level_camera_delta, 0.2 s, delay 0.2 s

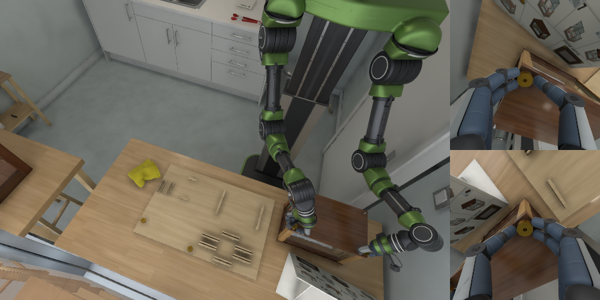R 352 969 275, 0 100 0, -55 0 83, 25, tips 0 -23 145, 12 19 146, -12 20 146. L 626 968 176, 1 100 0, -100 1 -6, 22, tips 0 22 144, 12 -17 146, -12 -18 146. Base. Camera 2038, 5 83 55, 100 -6 0

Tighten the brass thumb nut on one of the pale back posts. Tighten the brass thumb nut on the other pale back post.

R499500499500383499504t500499500i500503500m500502500 L500500500500382500501t500500500i500500500m500500500 B500500500
